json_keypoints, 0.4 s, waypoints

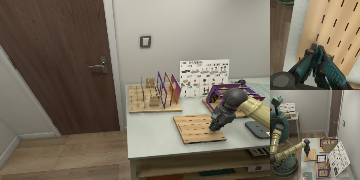R 471 -539 74, 0 0 -100, 100 -8 0, 2. Base. Camera 136 -15 674, 78 -13 -61, -16 -99 0
{"arm": {"points": [471.1, -538.4, 194.2, 459.6, -537.8, 74.3, 481.6, -539.5, 74.2]}, "base": [0.0, 0.0, 0.000]}

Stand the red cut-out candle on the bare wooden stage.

{"arm": {"points": [468.9, -539.5, 186.0, 458.2, -539.2, 66.1, 478.4, -540.7, 66.0]}}
